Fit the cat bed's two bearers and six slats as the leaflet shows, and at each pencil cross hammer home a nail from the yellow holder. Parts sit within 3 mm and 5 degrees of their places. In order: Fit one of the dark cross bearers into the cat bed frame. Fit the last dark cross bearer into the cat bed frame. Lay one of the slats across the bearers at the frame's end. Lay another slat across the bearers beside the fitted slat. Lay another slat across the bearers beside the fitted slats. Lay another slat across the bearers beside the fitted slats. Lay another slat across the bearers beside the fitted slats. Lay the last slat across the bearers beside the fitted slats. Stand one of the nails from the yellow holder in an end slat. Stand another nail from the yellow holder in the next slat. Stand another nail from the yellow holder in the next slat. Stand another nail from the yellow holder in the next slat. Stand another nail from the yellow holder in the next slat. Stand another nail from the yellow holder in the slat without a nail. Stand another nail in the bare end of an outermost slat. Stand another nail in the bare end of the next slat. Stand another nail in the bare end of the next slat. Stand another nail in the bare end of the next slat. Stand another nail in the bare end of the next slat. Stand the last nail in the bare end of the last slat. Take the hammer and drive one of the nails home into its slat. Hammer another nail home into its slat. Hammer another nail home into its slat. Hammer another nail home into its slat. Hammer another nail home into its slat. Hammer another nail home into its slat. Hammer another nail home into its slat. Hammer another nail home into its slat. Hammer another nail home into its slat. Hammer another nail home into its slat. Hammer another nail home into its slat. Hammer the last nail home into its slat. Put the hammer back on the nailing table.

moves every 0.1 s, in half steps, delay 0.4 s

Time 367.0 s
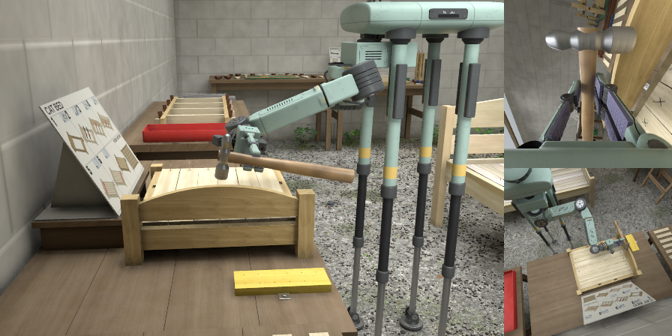C515 R503564514515507401479598504022e579532582

R518530529505500470500
R524608530503502458500
R512568514
R505522505
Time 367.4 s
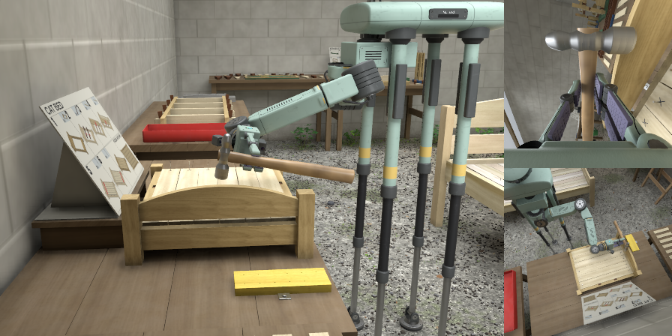C515 R503563514514507401478597504022e579532582

hold
hold
R500500500500500500500
hold
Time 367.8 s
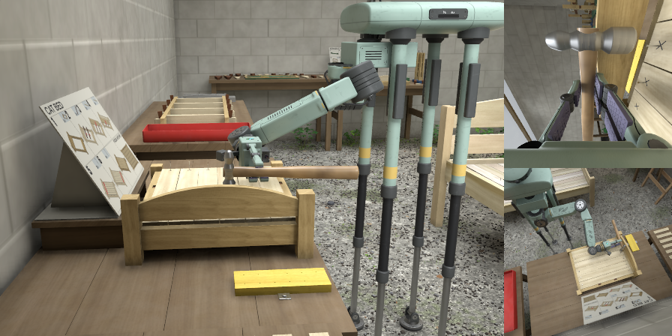C515 R507577518515506401499600506022e578533582

hold
R477422476497488530500
R464380462496476550500
R495506491501480508500
R538668530505494454500
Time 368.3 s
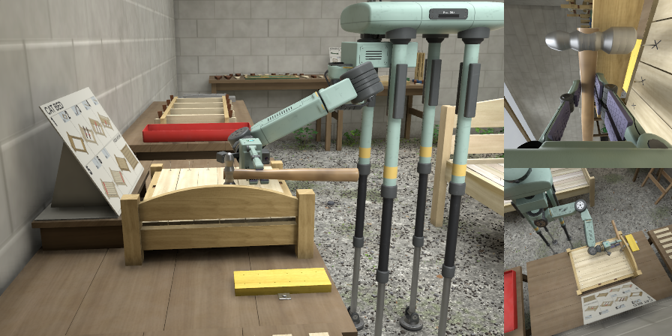C515 R507578518515507401499600507022e578533582

R513568510499502482500
R466366474493500541500
R489444492502498514500
R536630528506500460500
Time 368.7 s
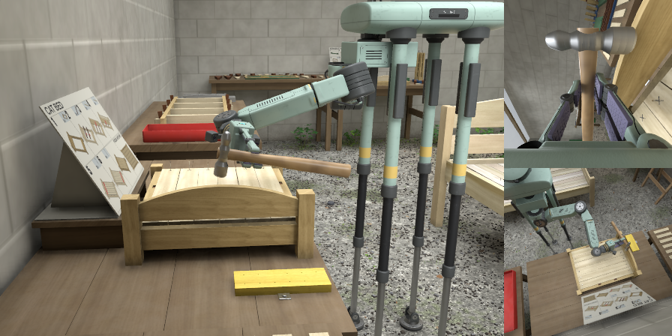C515 R505575516526510404489599507022e573533583

R509564507499502484500
R467376477494500540500
R491442494504498513500
R536630528507500459500
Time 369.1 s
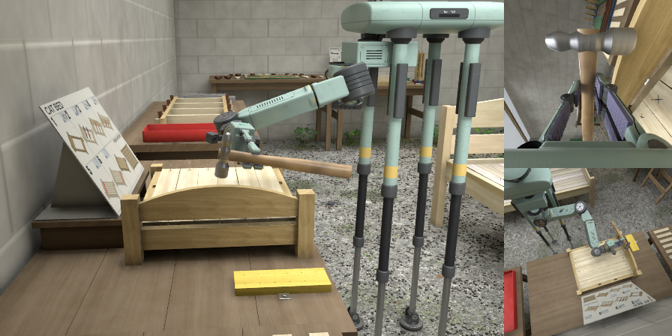C515 R505575516526510404488599507022e572534583

R511570508499502482500
R466372474493500541500
R493444495504498515500
R536632528506500460500
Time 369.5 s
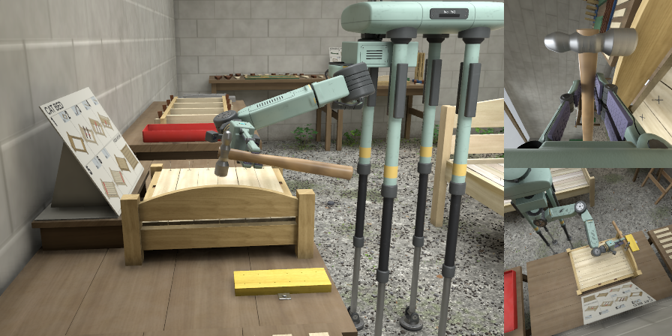C515 R505575516526510404488599507022e572534583

R511570508499502482500
R468374475494500540500
R493444495504500515500
R536632528506500460500
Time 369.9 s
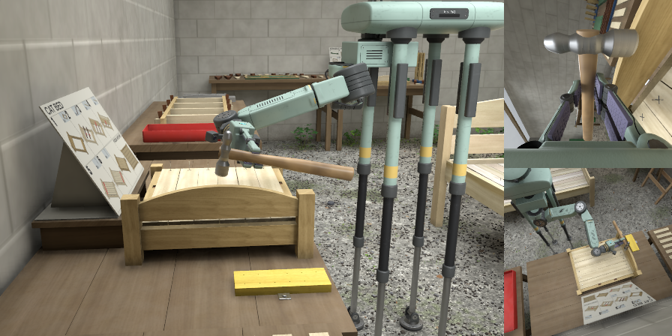C515 R505574516527510404488599507022e572534583

R511572508499502482500
R466372474494500540500
R493446495504498515500
R534628528506500460500
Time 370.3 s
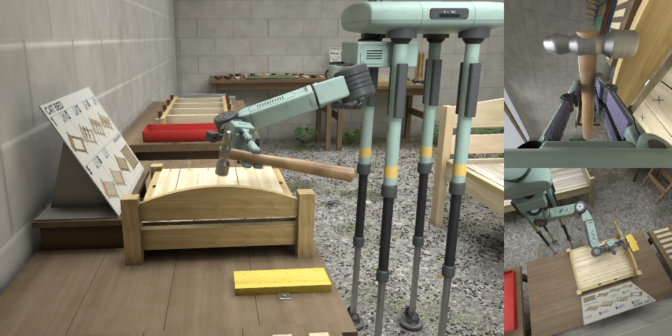C515 R505575516526510404488599507022e573534583

R509572509501502482500
R468372475494500540500
R493446495504500515500
R536628526506500462500e486544496
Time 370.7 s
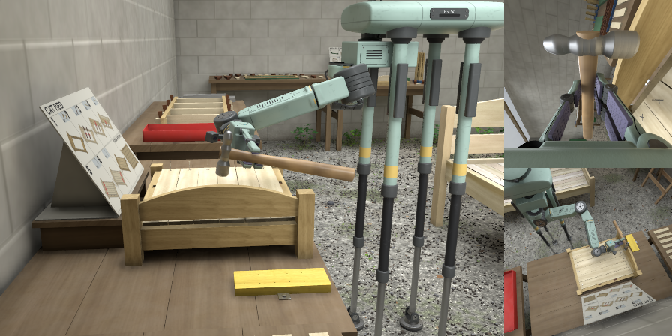C515 R505575516527510404488599507022e572535583

R511574508501502482500
R467378477494500538500
R491444494502498514500
R536630528506500460500
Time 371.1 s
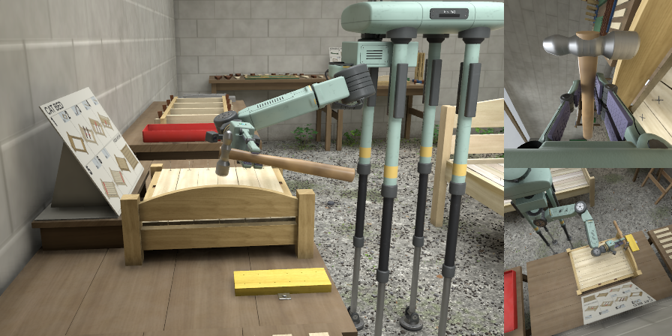C515 R505575516526510404488599507022e572535582

R511568508499502484500
R466360474493500543500
R483376493502500525500
R522528530504502472500
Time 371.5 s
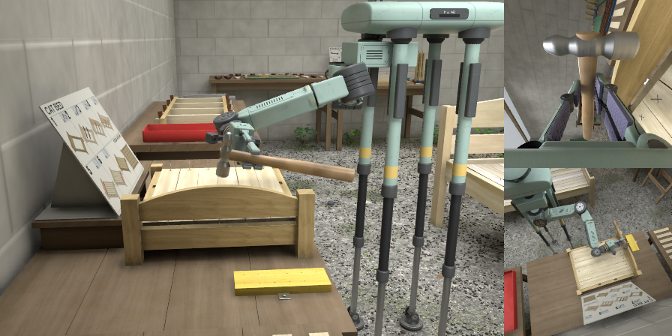C515 R505575516527510404489599507022e572534583

R527610533503502456500
R512570516
R505522505
hold
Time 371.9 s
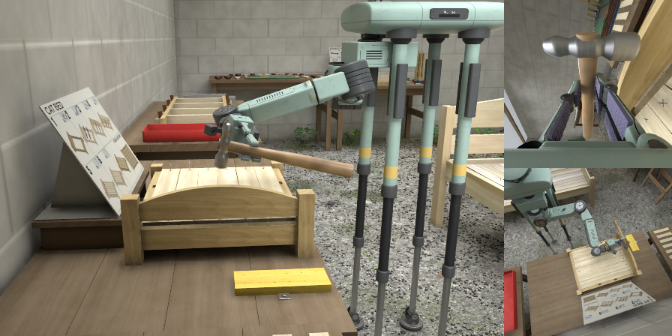C515 R504567516525510404484598506022e573532583

hold
hold
hold
R501486508500500500500
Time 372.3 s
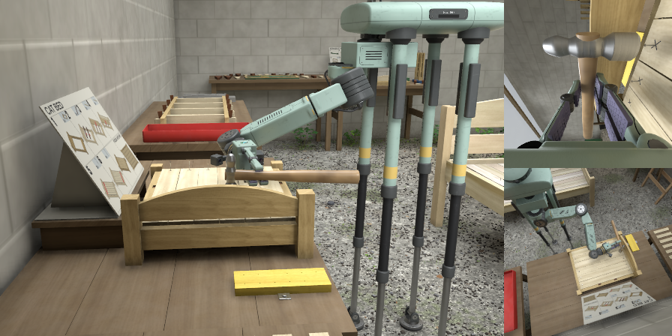C515 R506579519526507404499600506022e571537582

R501474518502500500500e499468506
R504470527511498508500e507452509
R507476533523496518500e523460506
R512484540536496526500e542474501
R513488545542496531500
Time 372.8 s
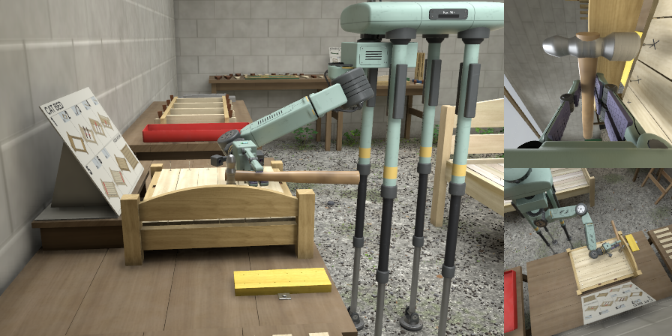C515 R506579520526507404499600507022e572537582

R515492547543494533500
R514492549545494534500
R512492551547496534500e556484505
R512492551545496534500e556482507
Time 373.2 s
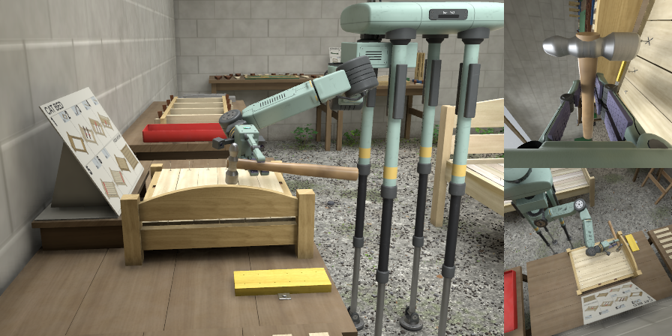C515 R507574526526525407488597522022e576529583

R510492552545494534500e552498504
R508496554547492534500e551524498
R504498551542484529500e527526496
R503500547537472522500e508506499
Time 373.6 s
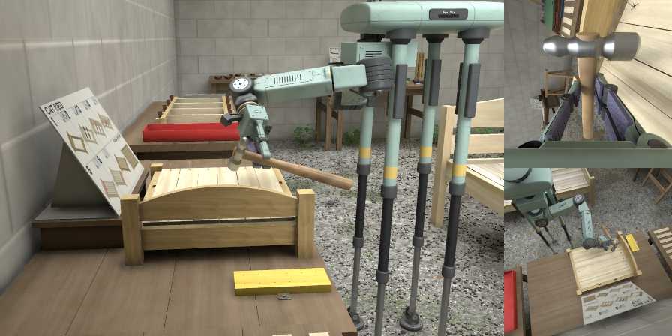C515 R510573536519558421466579550022e588527583

R498502548534462518500e488486502
R496502548534458514500e480488501
R496504550533456511500e481482503
R494506550532454513500e486488502
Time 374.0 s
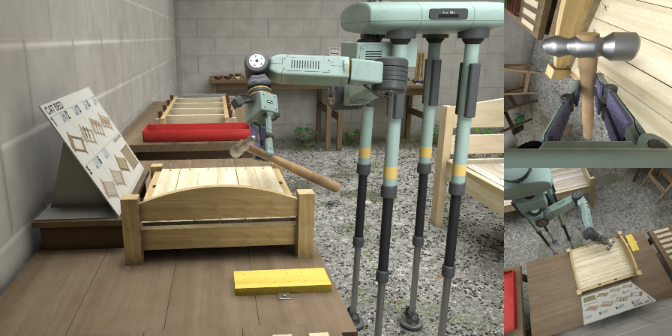C515 R512572547507583444447551568022e597529584

R492506549532454513500e488502498
R492506549532456513500e493518495
R492506549533454511500e499516496
R490504549533454511500e506498501
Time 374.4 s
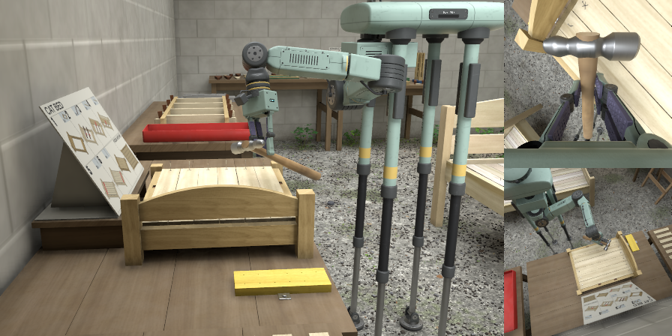C515 R511573557511594468424528559022e594527584

R490504549533454511500e514496502
R492506547530456513500e520512499
R493512543530458513500e527528496
R492522537529462511500
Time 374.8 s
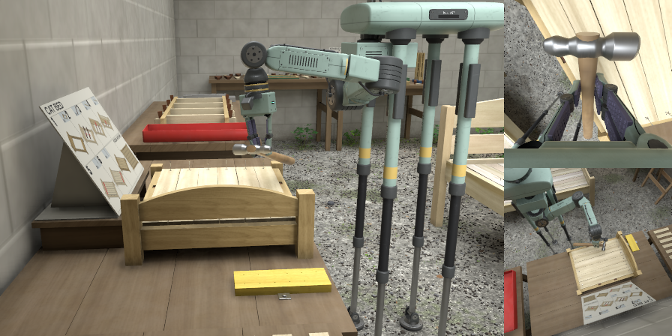C515 R510575567508599494407510535022e593529583

R494548525517476507500
R498572512506492503500e513542494
R499572504e505536495
R500558502e505530497
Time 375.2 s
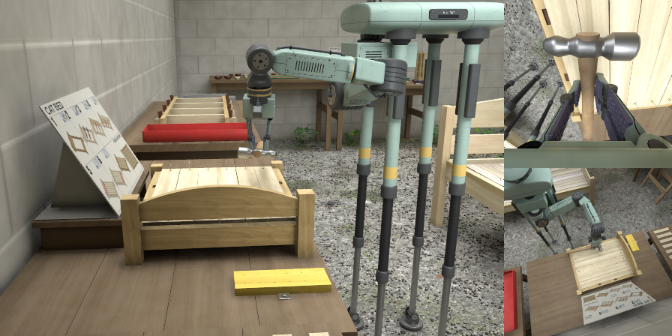C515 R508577577498598518400497504022e597531583

R500540500e502520498
R502530500500500500522e500514498
R502516500e502502500
Re502502500
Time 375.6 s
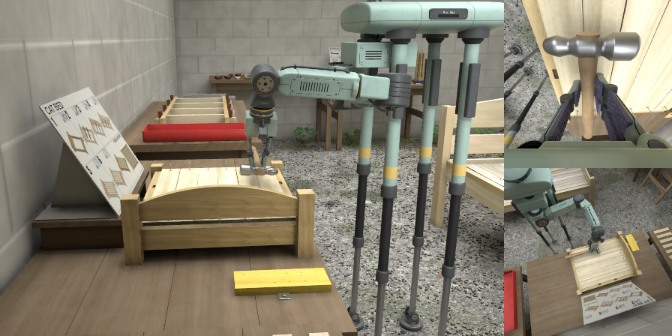C515 R507590580493596525400495493022e599539582

hold
hold
hold
hold
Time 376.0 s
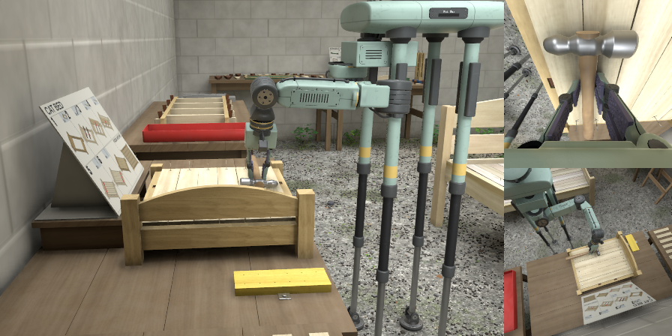C515 R507596580493596526400495493029e600542582

hold
R500498502490500498500
R499496506481500495500
R498494510475498494500
R498494512471498493500e493458505
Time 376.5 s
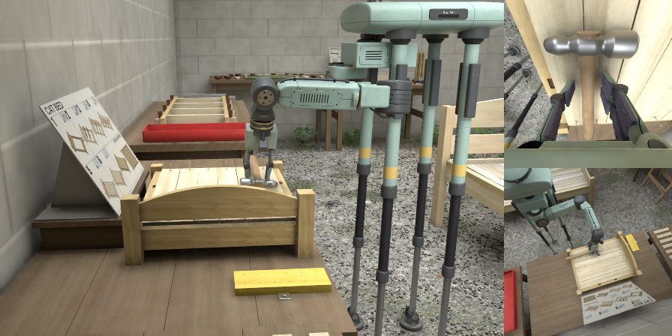C515 R507597580493596525400495493045e600543582

R498496512469500493500e489452506
R498498510471500493500
R499504506483500495500
R499510504492500499500
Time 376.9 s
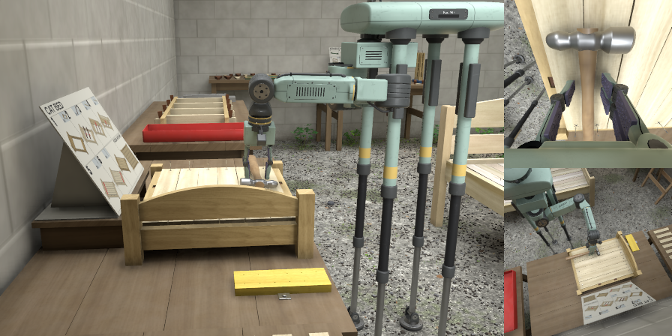C515 R507596582496599512400497493045e599539582

hold
hold
R500500500
R500502500500500500460
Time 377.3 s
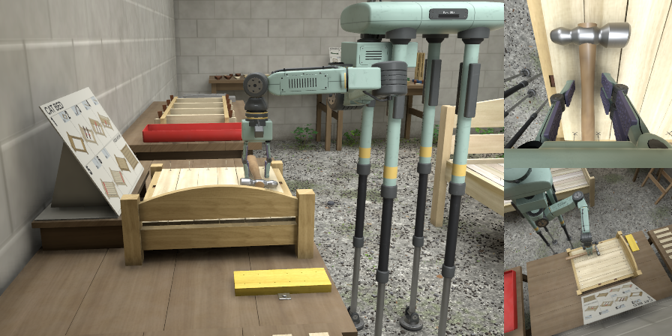C515 R506596584500600495400500493045e597531583

R500502500500500500460
R500500500500500500460
R500498500500500500462
hold
R500500500
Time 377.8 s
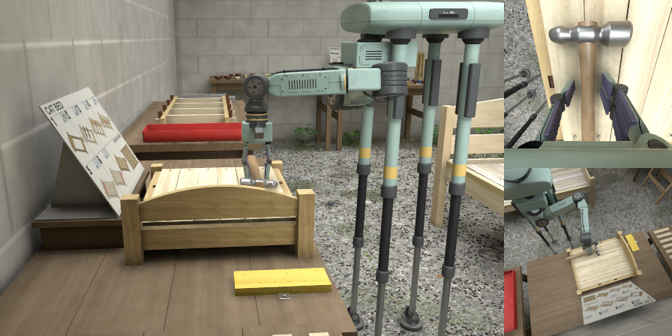C515 R506597584500600495400499493044e597532583

hold
hold
hold
hold
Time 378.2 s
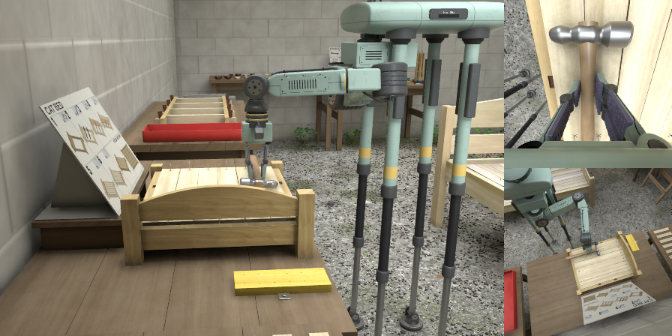C515 R506597584500600495400499493023e597532583

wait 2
R500484500
R500464500
R500438500e501468508
R500420498e498458512
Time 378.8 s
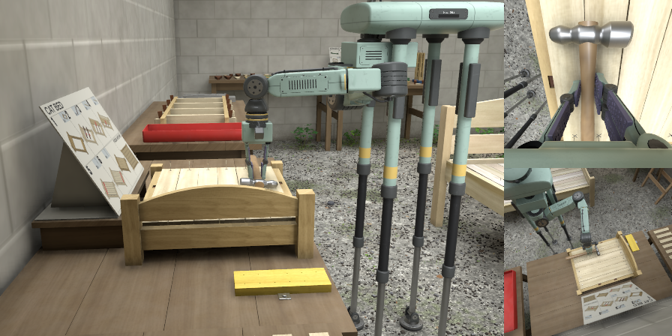C515 R506597584500600495400499493022e597532583

R501416492496504497500e496458512
R502432486494510497500e494466509
R501452478487524494500e491470509
R505470470482538489500e489478506
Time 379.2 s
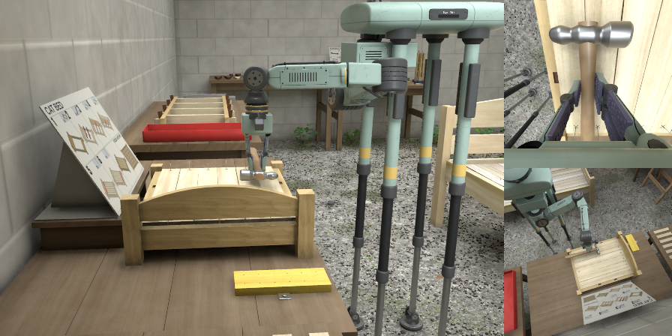C515 R507589584500600495400500493022e597529584

R506482462476548486500e489480506
R505484456476550486500e495480507
R505486456476550486500e501482506
R505486456476550486500e507484507
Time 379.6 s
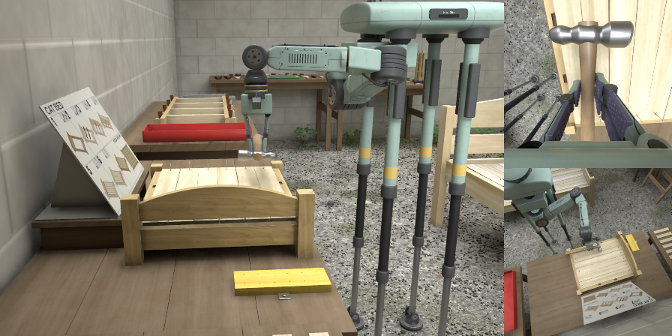C515 R507577580502599490400503505022e596522586

R507488457474550486500e513486506
R507488455474548486500e514504500
R507490457469540481500e503510496
R507492459463530476500
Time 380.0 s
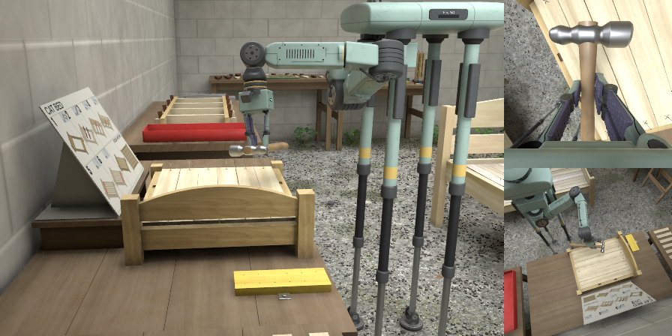C515 R508574572506596472409516538022e595519587

R506492460458526471500e481486503
R507490459456526471500e482498499
R509494459456524471500e486498500
R509496459456524471500e490502498
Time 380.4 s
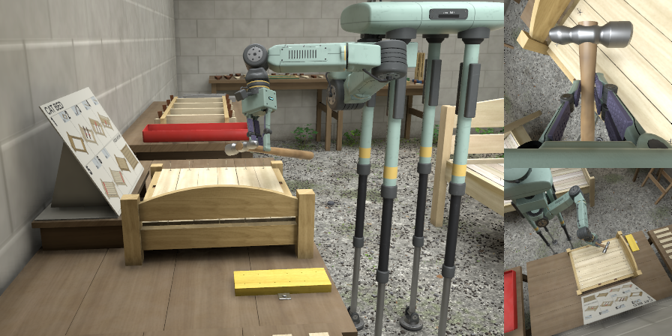C515 R510572562506587452429537559022e597519587

R509496457456524471500e494506497
R509500455456524471500e498504498
R512502453458522473500e503514494
R512506449460520473500e507516493
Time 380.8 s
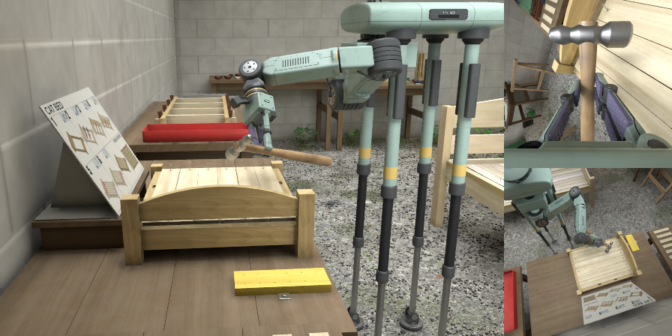C515 R511571553512567427451568554022e593517587

R519516432463514476500
R526526415467508479500
R529532407469504481500
R528532415474504484500
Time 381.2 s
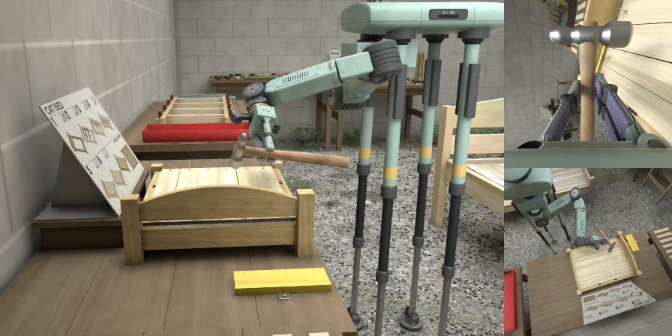C515 R513572544509539409476590536022e592519586

R520524436480502487500
R515516454485502492500
R508508477
hold
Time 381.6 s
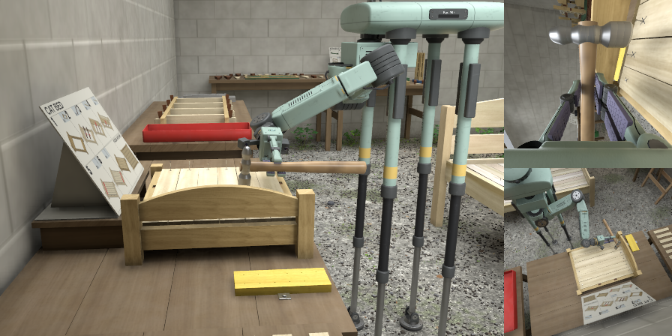C515 R518577527508516402493599515022e592522585

hold
R544442489496500526500
R587386477492502549500e632466533
R566442482495502530500e599504516
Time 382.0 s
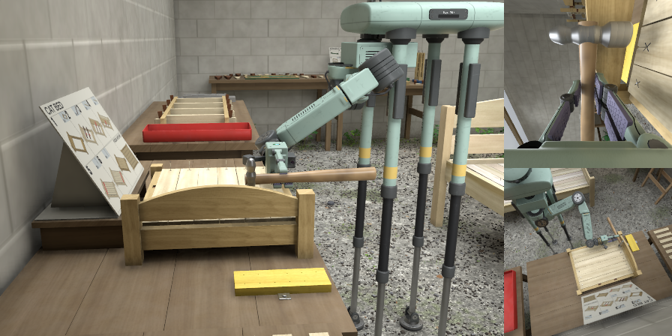C515 R521581519507507400500600507022e591525584

R471608505503500470500e450578468
R426662517504500452500e386586455
R495498503497500504500e500496502
R569360489497502544500e609430540
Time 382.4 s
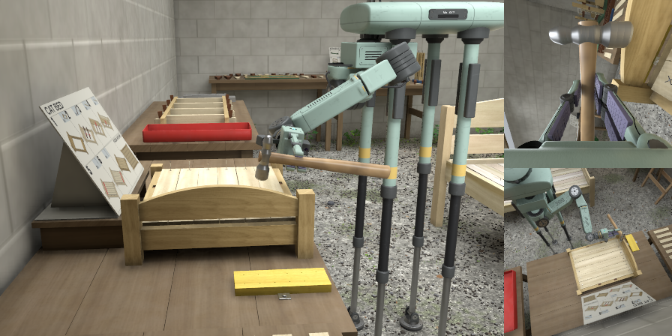C515 R531567516505506400479598505022e603521587

R525458496499500508500
R435642516505500456500
R456582509500500478500
R553380488494500540500
